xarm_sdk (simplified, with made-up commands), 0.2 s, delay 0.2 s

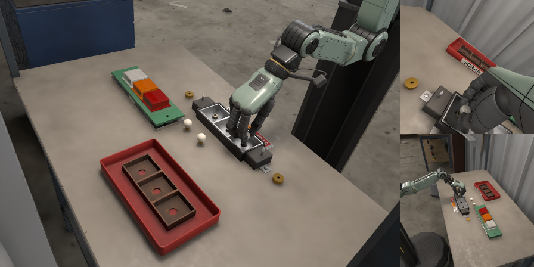R 469 -72 54, 0 0 -100, 97 -26 0, 14, tips 20 40 149, 30 72 149, 8 74 150, -14 52 67. Base. Camera 1071 214 597, -61 -44 -65, -65 75 10
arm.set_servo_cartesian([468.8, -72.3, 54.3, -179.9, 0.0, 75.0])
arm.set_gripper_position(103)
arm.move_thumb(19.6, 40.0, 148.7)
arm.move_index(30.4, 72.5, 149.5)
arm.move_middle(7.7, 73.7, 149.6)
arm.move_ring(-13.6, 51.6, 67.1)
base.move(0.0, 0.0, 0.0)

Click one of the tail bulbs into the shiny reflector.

arm.set_servo_cartesian([468.8, -72.3, 48.2, -179.8, 0.0, 75.0])
arm.set_gripper_position(0)
arm.move_thumb(20.5, 51.1, 145.5)
arm.move_index(29.4, 67.2, 148.1)
arm.move_middle(7.3, 68.0, 147.5)
arm.move_ring(-13.5, 51.2, 67.3)
base.move(0.1, 0.0, 0.0)
